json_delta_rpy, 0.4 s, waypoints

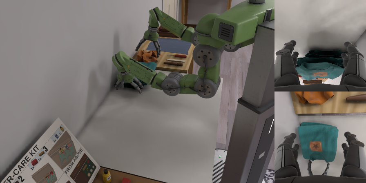R 672 100 175, 17 13 -98, -77 -61 -21, 126, tips 18 -74 146, 18 74 146, -18 74 146, -18 -74 147. L 533 348 59, 22 -27 -94, 78 62 0, 126, tips 18 74 146, 18 -74 146, -18 -74 146, -18 74 146. Base. Camera -579 984 916, 70 -43 -57, -56 -83 -5

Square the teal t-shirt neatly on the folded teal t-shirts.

{"right": {"position": {"x": -37.3, "y": -14.0, "z": -11.6}, "rotation": {"roll": 9.2, "pitch": -13.9, "yaw": -2.6}, "thumb": {"thumb_x": 0.0, "thumb_y": 0.4, "thumb_z": 0.2}, "index": {"index_x": 0.0, "index_y": 0.1, "index_z": -0.1}, "middle": {"middle_x": 0.0, "middle_y": 0.1, "middle_z": -0.1}, "ring": {"ring_x": 0.0, "ring_y": 0.1, "ring_z": 0.1}}, "left": {"position": {"x": 0.0, "y": -0.1, "z": 0.1}, "index": {"index_x": 0.0, "index_y": 0.1, "index_z": 0.1}, "middle": {"middle_x": 0.0, "middle_y": 0.1, "middle_z": 0.1}, "ring": {"ring_x": 0.0, "ring_y": 0.4, "ring_z": -0.2}}, "base": {"forward": 0.1, "left": 0.0, "turn_left": 0.0}}
